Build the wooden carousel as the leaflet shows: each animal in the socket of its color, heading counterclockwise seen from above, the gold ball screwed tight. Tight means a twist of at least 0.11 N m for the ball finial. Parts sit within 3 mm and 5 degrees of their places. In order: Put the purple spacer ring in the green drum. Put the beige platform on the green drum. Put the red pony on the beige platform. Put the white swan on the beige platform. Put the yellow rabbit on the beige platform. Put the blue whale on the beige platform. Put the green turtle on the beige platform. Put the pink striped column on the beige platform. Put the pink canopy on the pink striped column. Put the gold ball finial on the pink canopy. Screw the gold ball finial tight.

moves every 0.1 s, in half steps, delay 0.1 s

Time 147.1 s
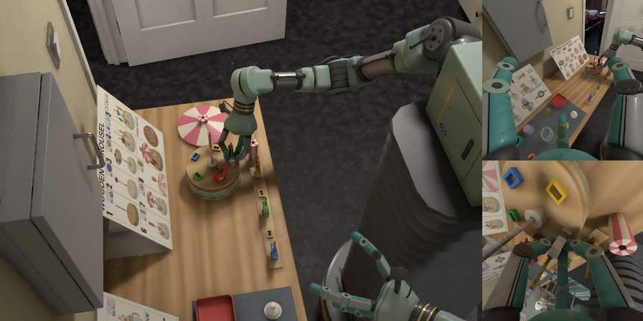C555 R490823481483591461597521508010t500478650i508504647m493504647e568781520 L540735351422525558549466580142t500582647i571459647m429459647e625779311

R504498482500528500500
R505498476500538500500e517522478
R503498472500542500500e515524472
R501496472500544500500e516524468
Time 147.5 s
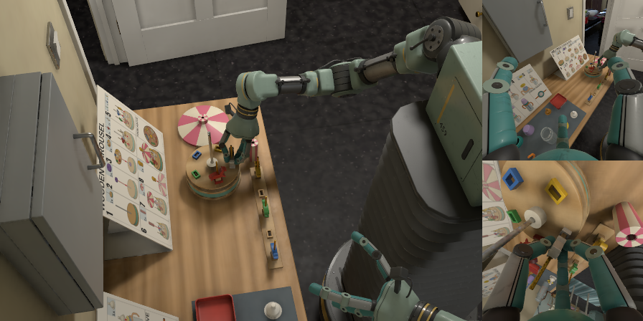C555 R490823478477590465597522491010t500478650i508504647m493504647e570783519 L540735351422525558549466580142t500582647i571459647m429459647e625779311

R499498474500546500500
R497498473500546500500
R495498473500546500500
R495496473500544500500
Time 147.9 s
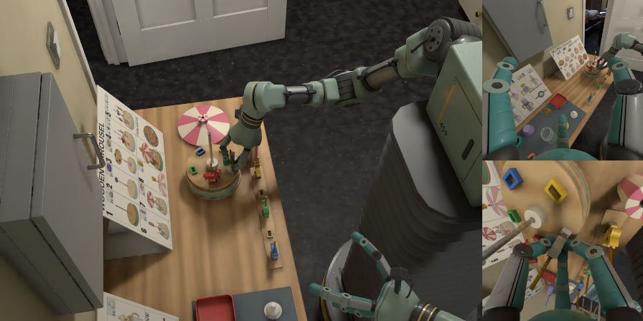C555 R489823474468591472591522465010t500478650i508504647m493504647e572787513 L540735351422525558549466580142t500582647i571459647m429459647e625778311

R493498473500544500500
R491498475500544502500e498518445
R489498475500546502500
R487496476500546502500
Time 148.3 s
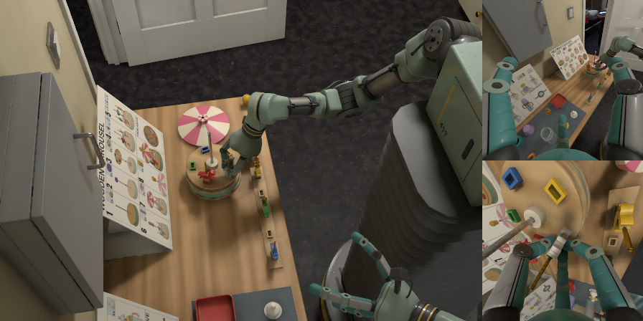C555 R487823469462590482579522442010t500478650i508504647m493504646e572790506 L540735351422525558549466580142t500582647i571459647m429459647e625778311

R484496478500546500500
R482496480500544500500
R482498482500544500500
R482498482500544500500
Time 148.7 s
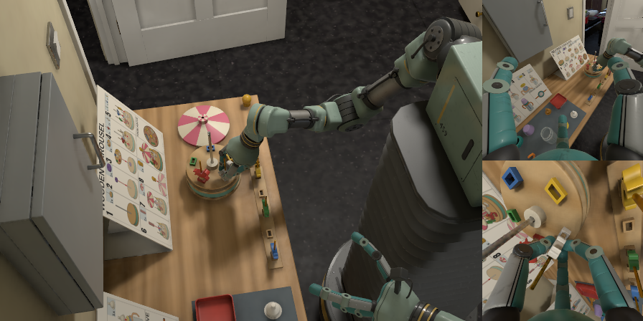C555 R484823466458590493560522423010t500478650i508504647m493504646e571792496 L540735351422525558549466580142t500582647i571459647m429459647e625778311

R480498484500546500500
R479496486500544500500
R481496488500538500500
R487496492500528500500
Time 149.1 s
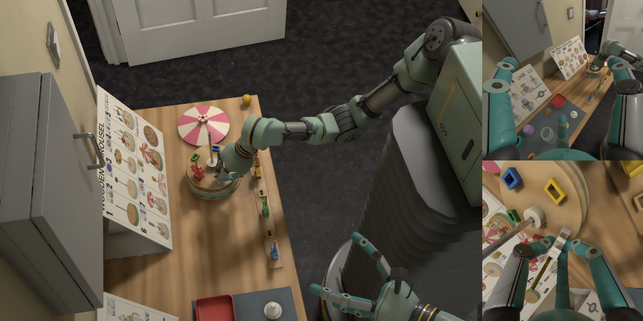C555 R480823463458591504538521410010t500478650i508504647m493504646e568792486 L540735350422525558549466580142t500582647i571459647m429459647e625778311

R492496497500516500500
hold
R502498502500502502500
R502498502
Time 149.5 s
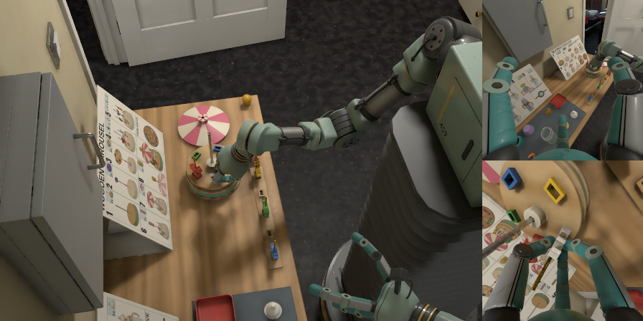C555 R479823462459591508529522407009t500478650i508503647m493504646e566791481 L540735350422525558549466580142t500582647i571459647m429459647e625778311

hold
Rt500495499i504502500m496502500
Rt500496499
Rt500496499
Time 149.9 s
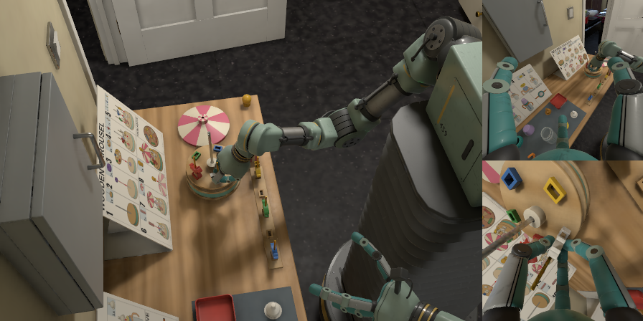C555 R479823462458590508528522407013t500476650i509504646m492504646e567791481 L540735350422525558549466580142t500582647i571459647m429459647e625779311

Rt500496499i504502500m496502500
Rt500496499i504503500m497502500
Rt500496498m496503500
Rt500496498
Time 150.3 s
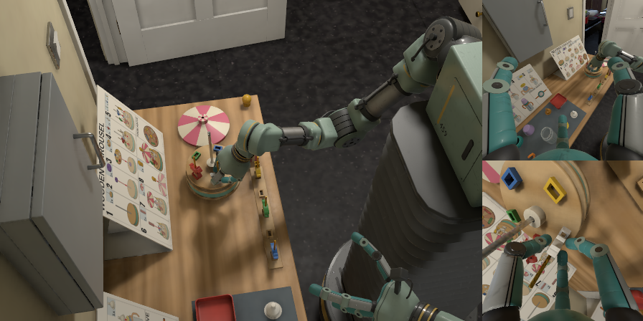C555 R479823462458590508528522407023t500471649i514507646m488507646e567791481 L540735350422525558549466580142t500582647i571459647m429459647e625779311

Rt500495498
Rt500495499i500501500
hold
hold
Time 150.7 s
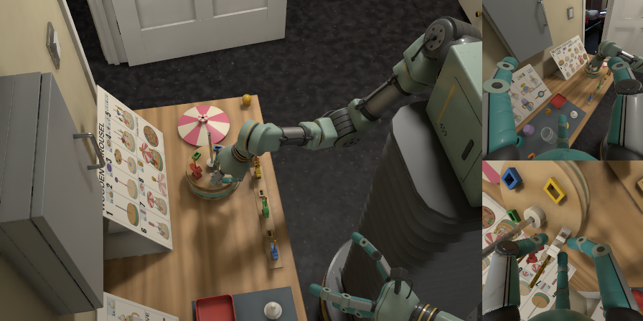C555 R479823462458590508528522407030t500465646i515508647m486508646e567791481 L540735350422525558549466580142t500582647i571459647m429459647e625779311

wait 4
R502498504
hold
hold
R502464500
R504430498500500498500
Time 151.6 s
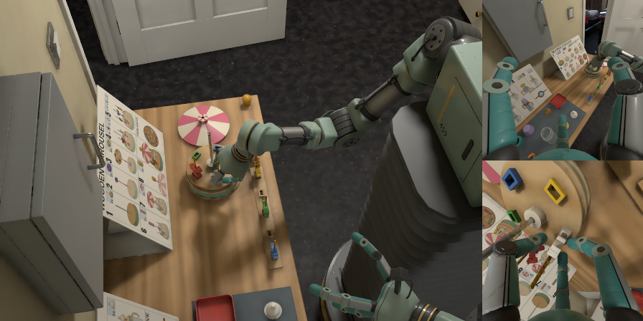C555 R479823463458590508528522407030t500464646i515509647m485509646e567791482 L540735350422525558549466580142t500582647i571459647m429459647e625779311

R508398497500498500500
R516398502500492500500
R525424511502480500500
R530458519502466500500
